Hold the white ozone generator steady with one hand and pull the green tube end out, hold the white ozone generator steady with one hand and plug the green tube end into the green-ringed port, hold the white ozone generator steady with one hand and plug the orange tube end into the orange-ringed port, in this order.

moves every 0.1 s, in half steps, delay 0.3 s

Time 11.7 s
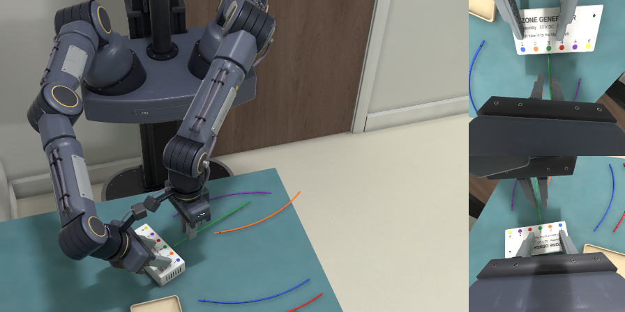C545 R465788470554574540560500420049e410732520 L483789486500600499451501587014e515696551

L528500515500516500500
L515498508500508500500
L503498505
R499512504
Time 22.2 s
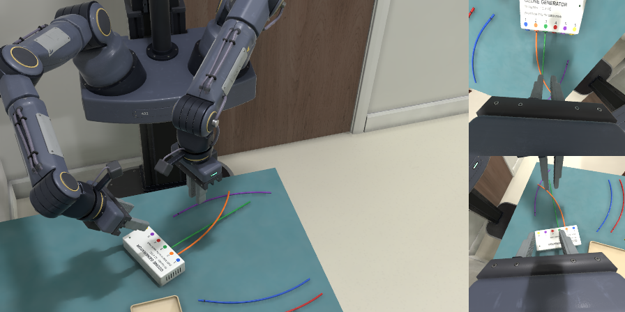C545 R454769478553574540560500420050e392711525 L484772494500600500435500576014e517683559

hold
hold
hold
hold
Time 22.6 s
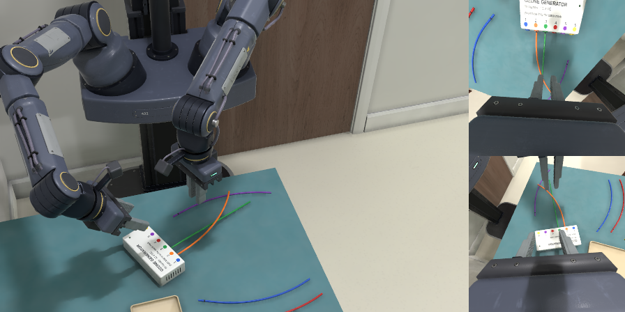C545 R454769478553574540560500420050e392711525 L484772494500600500435500576014e517683559

done
